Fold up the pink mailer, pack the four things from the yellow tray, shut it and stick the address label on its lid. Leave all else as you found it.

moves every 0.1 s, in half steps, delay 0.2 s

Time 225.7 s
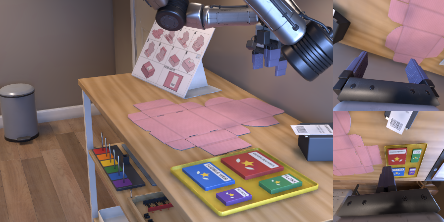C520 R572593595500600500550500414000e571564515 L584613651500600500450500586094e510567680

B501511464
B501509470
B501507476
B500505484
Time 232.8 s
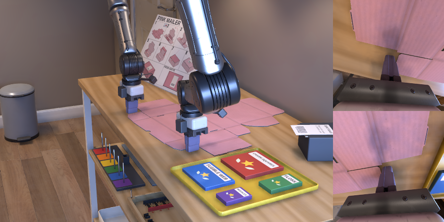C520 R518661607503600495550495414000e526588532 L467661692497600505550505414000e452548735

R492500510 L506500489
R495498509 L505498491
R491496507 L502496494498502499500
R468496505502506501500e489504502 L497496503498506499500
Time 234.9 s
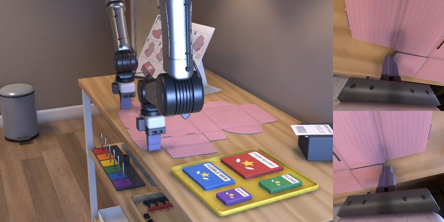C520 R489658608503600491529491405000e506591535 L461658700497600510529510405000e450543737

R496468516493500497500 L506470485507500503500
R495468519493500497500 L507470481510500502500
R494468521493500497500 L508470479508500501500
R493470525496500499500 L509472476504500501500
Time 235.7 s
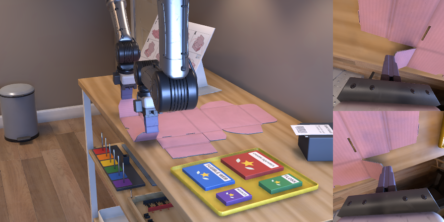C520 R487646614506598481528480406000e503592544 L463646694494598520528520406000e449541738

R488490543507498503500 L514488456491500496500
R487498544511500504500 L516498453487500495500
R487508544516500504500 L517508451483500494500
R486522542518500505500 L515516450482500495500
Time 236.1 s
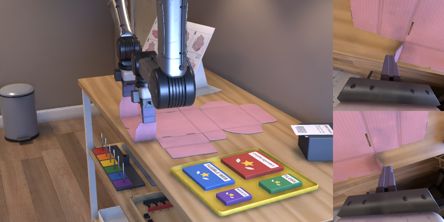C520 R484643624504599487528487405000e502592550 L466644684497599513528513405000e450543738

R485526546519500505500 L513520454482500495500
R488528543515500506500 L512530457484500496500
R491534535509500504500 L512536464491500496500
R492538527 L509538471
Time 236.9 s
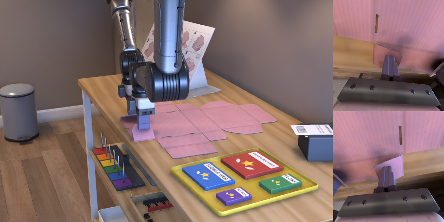C520 R480656637500600500529500404000e499591560 L470656671500600500529500404000e456556730

R498506499 L500506500
R500484494 L499484504
R503458486 L495458513
R509440469496500499500 L491440531504500501500
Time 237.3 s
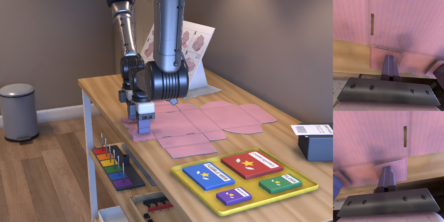C520 R480657637500600500529500404000e499591560 L470657671500600500529500404000e456556730

R513436456493500497500e516504457 L487436546507502503500
R515436450 L486436548
R518440451 L487440551502500501500
R532464437 L495464571
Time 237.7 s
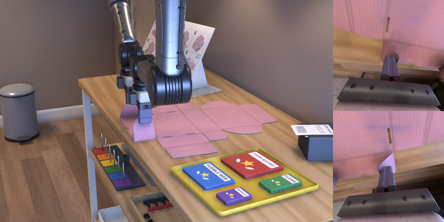C520 R483642628501600497529497404000e502592551 L467642680499600503528503404000e451545737

R553492422 L503492593502500501500
R572514418e551492421 L517514603
R580524425498500499500e557486428 L524524601
R581528432e551482434 L527528602
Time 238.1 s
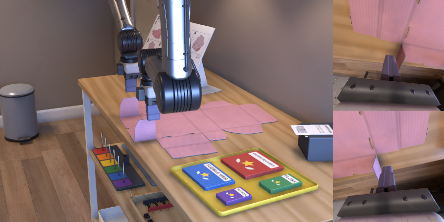C520 R495641612501600497529496404000e509592536 L469642699499600504529504404000e446532742

R579530434e546480434 L528528601
R578530431498500499500e545478438 L529530599
R578534435 L530532597502500501500
R570550452 L532548580e544520497
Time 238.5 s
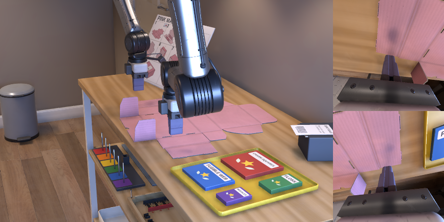C520 R510647600501600496529495404000e519587522 L474647718499600504529504404000e448529744

R557564468 L531564559e557540490
R535556486 L521556529
R512536496 L508536507
R495516507 L498516493
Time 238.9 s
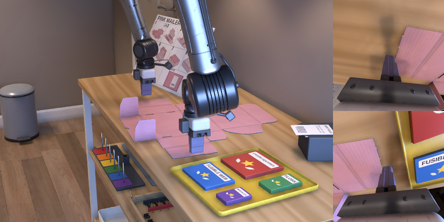C520 R522659592502600495529495404000e524585517 L480659731498600504529505404000e458535742

R494506511 L502504488
R496500516500500500500 L503502486
R494500515 L502500488
R495502513 L502500488
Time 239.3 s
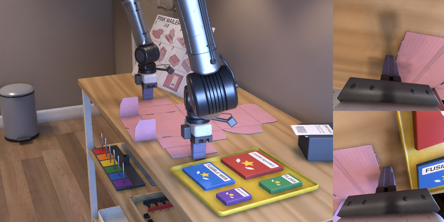C520 R522661593502600495529495404000e524586519 L481661730498600505529505404000e459537741

R497502507 L505502487
R497500507
hold
hold
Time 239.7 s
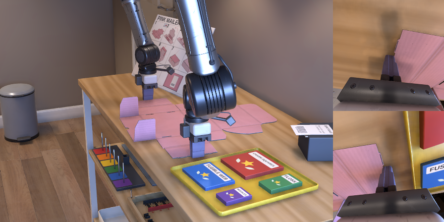C520 R521661595502600494529494404000e523586521 L481661729498600506529506404000e459537741

R497496507500500500500 L504496491501500498500
R497492507496500499500 L504492491504500500500
R496482509493500497500 L504484491507500503500
R496474511488500498500 L504476489511500504500
R494468515486500497500 L505470487514500503500
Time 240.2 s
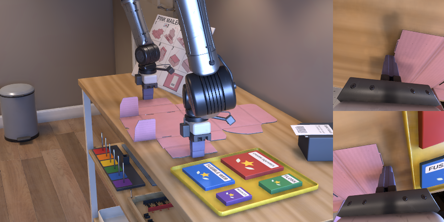C520 R521660595503600491529490405000e523587522 L481659729497600509529509405000e458537741

R494466517485500494500 L506468483516500504500
R494464521483498494500 L508468479518500505500
R493466523482498495500e505508543 L507468477518500505500
R492468527491500496500e505506536 L508470473509500504500
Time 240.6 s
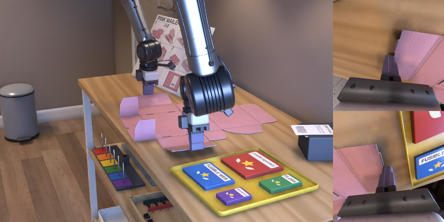C520 R521653596507597478528477407000e523588528 L481653727493597522528523407000e457535742

R491470529 L509474469
R489474534 L511476466
R488478536 L512480462
R487482540507498503500 L514484458493500497500
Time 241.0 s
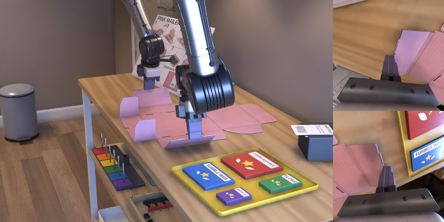C520 R519646601509595471527470409000e523589534 L483645722491595529527531409000e456534743

R486488544513498505500 L515490454487500495500
R485500550521500506500 L518500447477500493500
R484508547525500507500 L518508447473500492500
R496502509507500503500 L507508481491500496500
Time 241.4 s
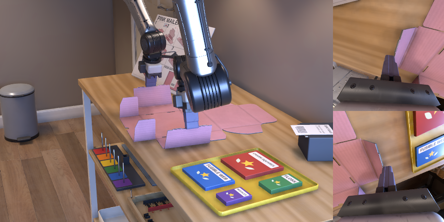C520 R516643611506598479528478406000e522590539 L485642714493597521528522407000e456533743

R509496469487498495500 L490498526514500503500
R515502448479498492500e515494482 L481502555521500506500
R518510441482500495500 L482510559516500504500
R518506442 L484506554507500503500
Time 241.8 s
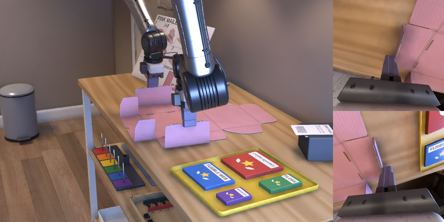C520 R517643609507597478528477407000e523590537 L485643715493597523528524407000e456533743

R519498456 L492498548
R549496482506500502500 L533494542494500498500
R586498511512500502500 L576496537489500496500
R601500534516500504500e552486509 L603500526485500494500
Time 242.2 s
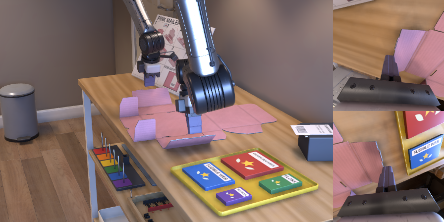C520 R523644598507596474528473408000e526588530 L484644727492596526527527408000e455530744

R587506548516500504500e546488524 L602506509484500496500
R555518570516500504500 L585516472484500496500
R524530588517500506500 L570530441485500494500
R504556574517500506500 L544558442485500494500e552548475
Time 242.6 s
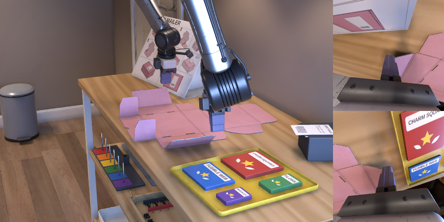C520 R540645606505598483528483406000e535586535 L503644730495599516528517406000e465533743

R499576547516500504500 L524578460485500494500e548552469
R499566521 L512566479491500496500e531542473
R496540509 L504540491
R496518509 L502516494
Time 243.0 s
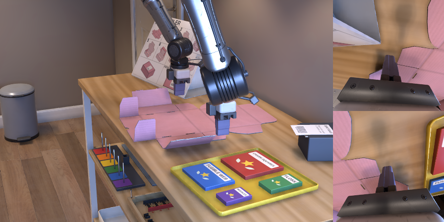C520 R542657620501600494529494404000e532587545 L512657719498600505529506404000e475543737

R496506511 L504504491
R496500511 L503500486
R496502511 L503500486
R496502511 L502500490
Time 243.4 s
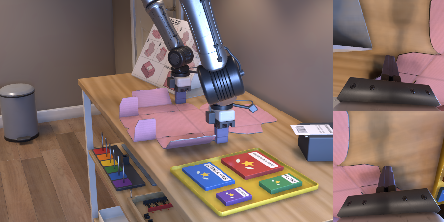C520 R542661622502600494529494404000e532588548 L513661717499600505529505404000e476545736

R496500511 L504500491
L502500494
R496502509
hold
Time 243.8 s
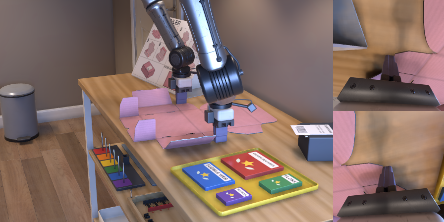C520 R541661623502600494529494404000e531588549 L513661716498600506529506404000e476545736

hold
R496498509 L502496494
R496492509500500500500 L502492494500500500500
R496482509496500499500 L503484493504500501500
R496474509494500498500 L504476491507500503500
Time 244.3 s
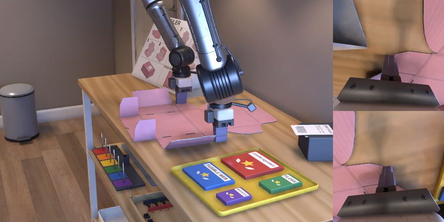C520 R541660623502600492528492404000e531588550 L513659716498600507529507404000e476545736

R495470513493500497500 L504472489507500503500
R494470515493500497500 L506470485507500503500
R493470519493498497500 L506470483509500504500
R492468521491498496500 L506470479509500504500
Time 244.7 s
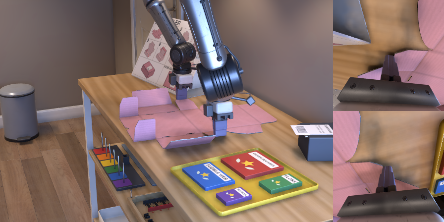C520 R541654624504599486528486405000e532587552 L513654715496599514529514405000e476543737

R493468525 L507472475
R491472529500500500500e507496522 L509474471
R490476533 L510476467
R489480534 L512480464
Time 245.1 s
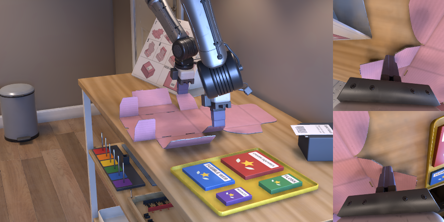C520 R540648628505598481528480406000e533587557 L514648711494598519528520406000e477541738

R488484538506500500500 L511484459494500498500
R486490542508500501500 L513488456493500497500
R486496542511500504500 L513498454489500496500
R486502544515500506500 L513504454484500496500
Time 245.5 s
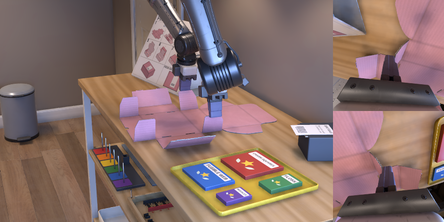C520 R537644636505599484528483406000e532586563 L517644704495599516528517406000e478541738

R485512546518500505500 L514512452482500495500
R485522546518498505500 L513522454481500495500
R486530542516498504500 L512530457485500494500
R488536536509500504500 L512536464491500496500
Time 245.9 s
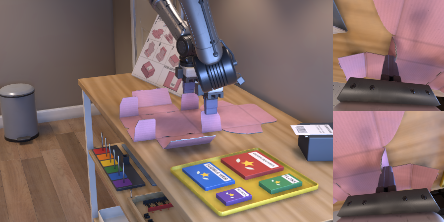C520 R534646646502600495529495404000e529586567 L520646693498600504528504404000e480544736

R492538527 L509538471
R494538521502500501500 L506538479
R495542513 L503542486
R497540507 L502542490
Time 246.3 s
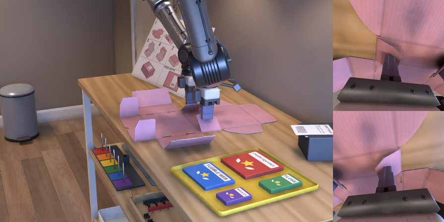C520 R532654652500600499529500404000e526585574 L522654687500600500529500404000e483550731

R499526504 L501526496
R500506500 L500506500
R501484496e512504485 L499484504
R505458487e520506471 L495458513
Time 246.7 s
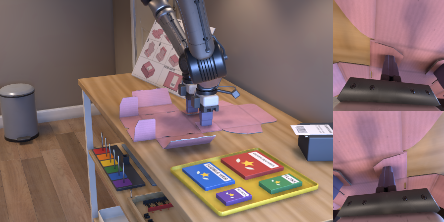C520 R532658653500600500529500404000e525584577 L522658686500600500529500404000e484553728

R509440469496500499500 L492440531504500501500
R513436456493500497500 L487434546507500503500
R514436452 L486436548
R506438455 L486440537
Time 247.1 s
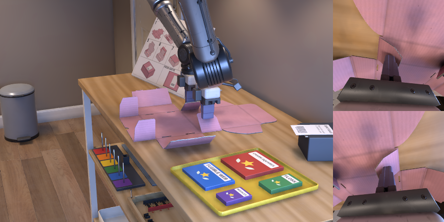C520 R534648647501600497529497404000e529586568 L520647692499600503528503404000e480545735

R470456461 L487460495
R429476467e473514464 L486482448498500499500
R405488468499500502500e460514470 L487500422
R404490470e455514472 L489508423498500499500
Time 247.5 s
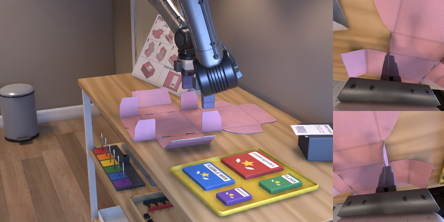C520 R525638638501600497529497404000e528588559 L517638689499600502528503404000e477540738

R406490473502500501500e452514473 L491520428
R406494473e452512475 L488530429498500499500
R406498471e451510477 L489536432
R408500472502500501500e449508476 L493540435498500499500
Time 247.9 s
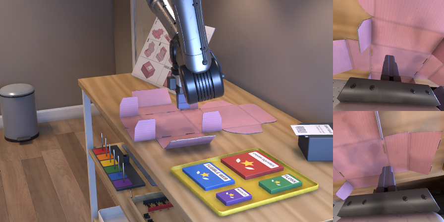C520 R505636632501600498529498404000e518591553 L515643673500600501528501404000e481549732

R407502473e448506478 L492542437
R406504473e448504480 L493538440498500499500
R406502473e450502481 L497524463498500499500
R407504473502500501500e450500481
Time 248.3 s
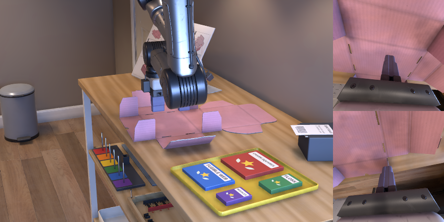C520 R487636627501600499529499404000e507592548 L513651662500600501529501404000e485559723

R415516476e453500482
R429528479502500501500e460500487 L499500502
R458520486e478498491
R485508494
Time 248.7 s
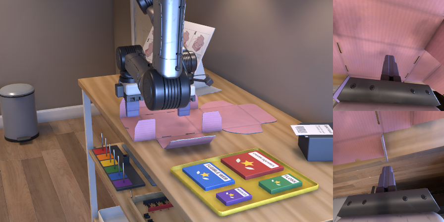C520 R469640622501600500529500404000e497592545 L513652660500600500529500404000e485560722

hold
R502500501
hold
hold
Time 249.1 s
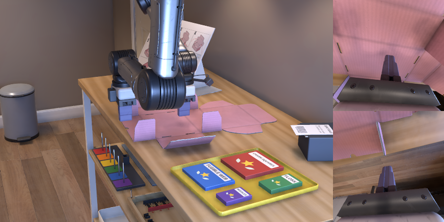C520 R467641621500600500529500404000e496592545 L513652660500600500529500404000e485560722

R501500503
R501500503
hold
hold
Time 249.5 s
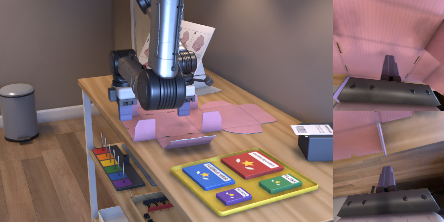C520 R467641621500600500529500404000e496592545 L513652660500600500529500404000e485560722

hold
R502514501 L500524500
R504526501 L500546500
R504532500 L498542499
R504530501 L500524500
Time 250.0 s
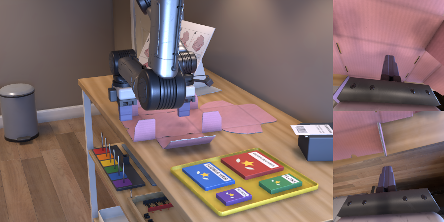C520 R467643622500600500529500404000e496592545 L513655660500600500529500404000e485562720

R503530503 L500514500
R504528501 L500514500
R508518501 L500518500
R515504501 L500524500
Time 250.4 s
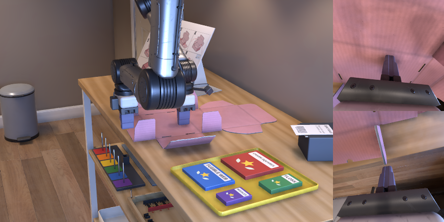C520 R468649622500600500529500404000e496592546 L513660660500600500529500404000e485564718

R521486506
R529474507e523504502
R538468508
R543470510
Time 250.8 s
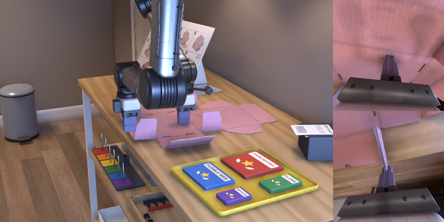C520 R471649623500600500529500404000e498592546 L513660660500600500529500404000e486564718

R547474511
R550480510
R551486511497500501500
R550490510497500503500
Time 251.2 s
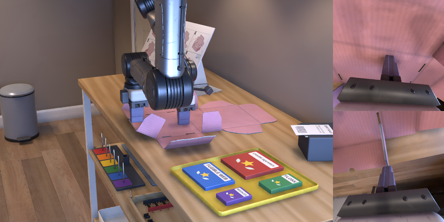C520 R478642626499600501529501404000e502592547 L513660660500600500529500404000e486564718

R550494510498500506500
R548498510497500507500e532498510
R547502511496500509500e534496513
R547504511496500509500 L500520500
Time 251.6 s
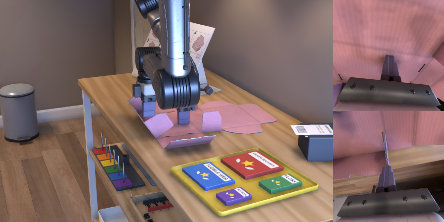C520 R487640628496600499529500404000e508592549 L513660660500600500529500404000e486564718

R543510510496500509500 L500500500
R541514509496500509500 L501476503499500502532
R537514510 L512448524495500518500
R534510511 L524432550491500535500
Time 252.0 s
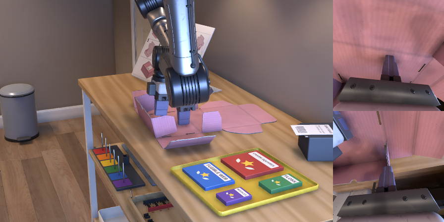C520 R497642631488599496529500404000e513592552 L513658660499600500529500404000e486563719

R522506509 L534430562488500543500
L535436565486500544500
L538454570486500544500
R499506497 L545470579487500544500
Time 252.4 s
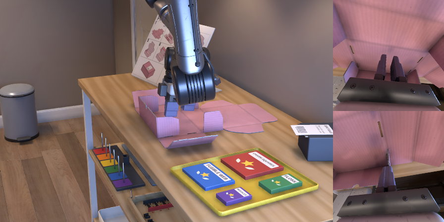C520 R502642633487599496529500404000e515591553 L519644672472596492529500404028e493550727

L549480580487500544500
L547486580486500544500
L532500580486500542500
L518510577487500540500
